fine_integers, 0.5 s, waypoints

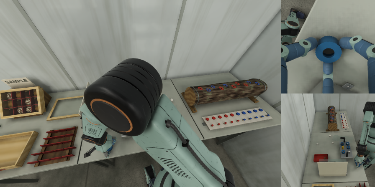R 243 344 840, -1 0 -100, 100 -2 -1, 41, tips 0 -28 147, 25 14 147, -25 15 146. Base. Camera 48 190 1519, 63 -17 -75, -25 -97 0
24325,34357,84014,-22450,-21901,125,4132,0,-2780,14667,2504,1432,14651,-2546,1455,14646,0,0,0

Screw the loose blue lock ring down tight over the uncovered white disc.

24324,34354,84227,-22447,-21903,121,2067,0,-744,13756,56,49,13420,-120,94,13412,-12,-2,0
